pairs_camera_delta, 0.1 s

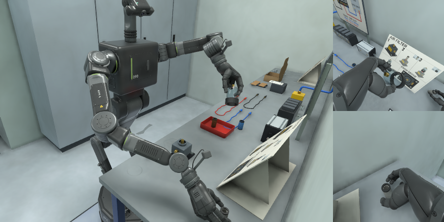R 191 344 698, 69 63 35, 2 46 -89, 50, tips 15 14 124, 23 79 125, 6 79 125, -10 40 66, -21 39 60. L 289 -86 920, -14 96 -25, -94 -21 -27, 40, tips 16 -20 124, 25 -77 125, 6 -73 125, -10 -43 56, -22 -42 51. Base. Camera 1516, 6 -89 -46

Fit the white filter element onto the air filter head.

R: position x=+0 y=+0 z=+0 grip=-17 thumb thumb_x=+0 thumb_y=+11 thumb_z=+0 index index_x=+0 index_y=-11 index_z=+0 middle middle_x=+0 middle_y=-11 middle_z=+0 ring ring_x=+0 ring_y=+0 ring_z=+0 little little_x=+0 little_y=+0 little_z=+0 | L: position x=+0 y=+0 z=+0 grip=-15 thumb thumb_x=+4 thumb_y=-31 thumb_z=-10 index index_x=-3 index_y=+21 index_z=-5 middle middle_x=-1 middle_y=+11 middle_z=-4 ring ring_x=+0 ring_y=+1 ring_z=+0 little little_x=+0 little_y=+0 little_z=+0 | base forward=+0 left=+0 turn_left=+0.0
